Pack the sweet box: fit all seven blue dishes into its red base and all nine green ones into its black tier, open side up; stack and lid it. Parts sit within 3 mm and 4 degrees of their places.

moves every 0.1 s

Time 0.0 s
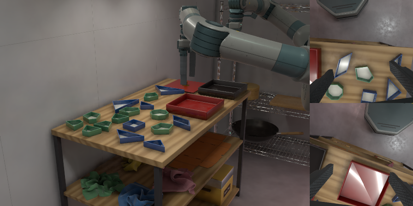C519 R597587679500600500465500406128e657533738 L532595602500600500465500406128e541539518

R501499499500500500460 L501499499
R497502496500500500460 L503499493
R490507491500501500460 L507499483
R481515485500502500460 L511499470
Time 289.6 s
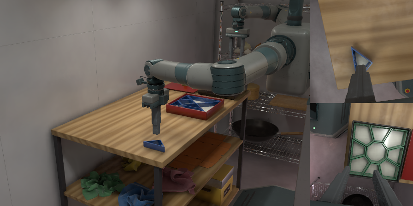C519 R619605759500600500416500554052e694544799 L498642571500600500554500584000e554568507

L501533500
L501533500
L501527500
L501520500
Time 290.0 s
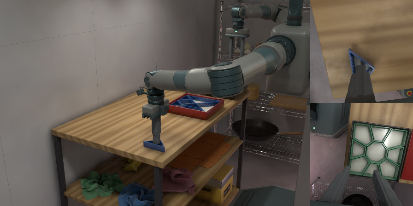C519 R619605759500600500416500554052e694544799 L498654571501600500554500584000e553569508

L501512499
L501507500500500501520
L501504500
hold
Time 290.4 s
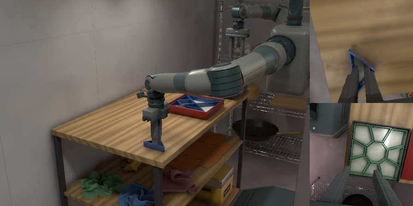C519 R619605759500600500416500554052e694544799 L498657571500600500554500584013e552570509

L501500500
L501497499500500500500
L501488499
L501475500
L503461505
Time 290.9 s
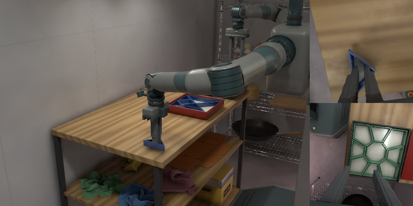C519 R619605759500600500416500554052e694544799 L498654571500600500554500584013e553569508

L507453513
L514457529
L521466544
L526479556e472504522
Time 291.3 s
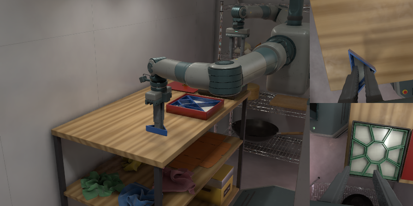C519 R619605758500600500416500554052e694544799 L502640579500600500554500584013e551569509

Re499498500 L528488562e467505528
L529494564e464506532
L529497564e462507537
L530498564
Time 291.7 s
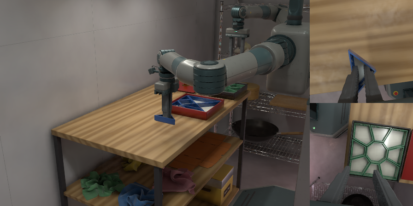C519 R619605759500600500416500554052e694544799 L511638600499600500554500584013e540571520

L530498564
L530499564
L530499564
L530499564
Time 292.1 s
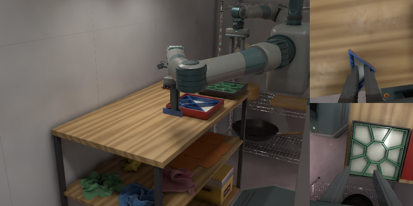C519 R619605759500600500416500554052e694544799 L521637621499600500554501584013e527574536

L530499564e466509564
L530499564e469508569
L530499565e472506572
L530499565e476506574
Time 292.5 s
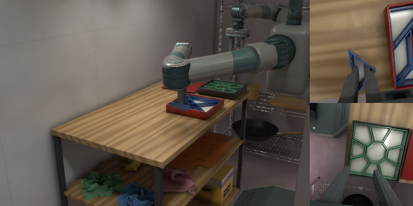C519 R619605759500600500416500554052e694543799 L531638642500600500554501584013e517577559

L530499564e481506576
L529501562e486505574
L528504558
L524508552501499500500
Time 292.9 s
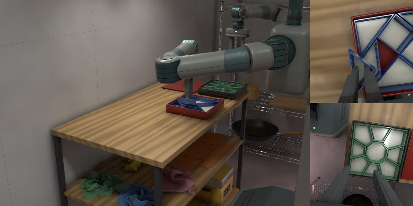C519 R619605759500600500416500554052e694544799 L540638663500600499554501584013e511578584

L521510544
L516512534
L512511525
L508508514
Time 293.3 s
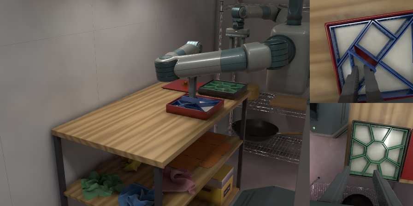C519 R619605759500600500416500554052e694544799 L546642675500600500553500585013e512582599

hold
hold
hold
hold
L500499499
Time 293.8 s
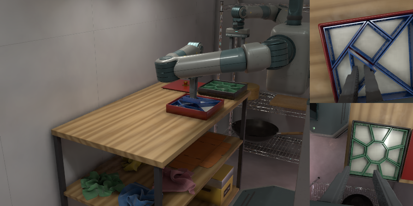C519 R619605759500600500416500554052e694544799 L547643678500600500554500584013e512582601

hold
L499499499
L499499498
hold
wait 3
